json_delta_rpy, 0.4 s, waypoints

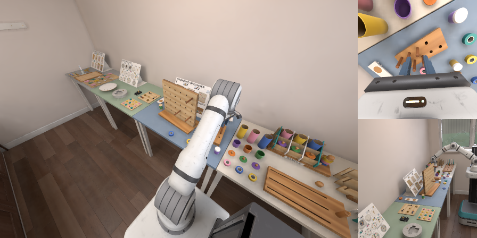R 116 -640 140, -1 0 -100, 31 95 0, 32. Base. Head -51 42. Camera -24 85 790, 47 -57 -67, -78 -63 0

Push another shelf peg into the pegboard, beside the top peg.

{"arm": {"position": {"x": -0.1, "y": -0.2, "z": -64.3}, "rotation": {"roll": -0.2, "pitch": -0.1, "yaw": 0.2}}}
